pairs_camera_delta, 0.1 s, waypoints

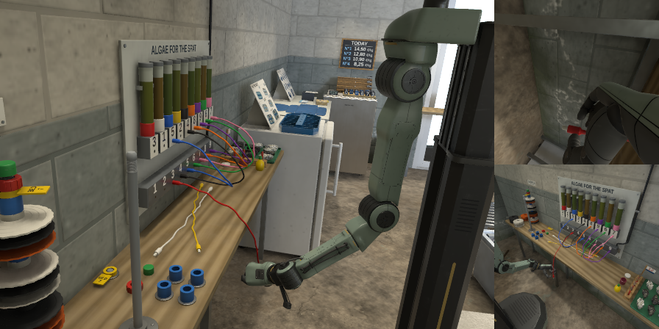R 54 428 1488, 17 24 96, -98 1 17, 17, tips 22 31 129, 23 82 130, 8 53 89, -13 48 80. Camera 1400, 5 -95 -31

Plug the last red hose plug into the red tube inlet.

position x=-1 y=-2 z=+0 rotation rx=+11.1 ry=-2.4 rz=-2.7 grip=+1 thumb thumb_x=+0 thumb_y=-1 thumb_z=+1 index index_x=+0 index_y=+0 index_z=+0 middle middle_x=+0 middle_y=+0 middle_z=-1 ring ring_x=+0 ring_y=+0 ring_z=+0
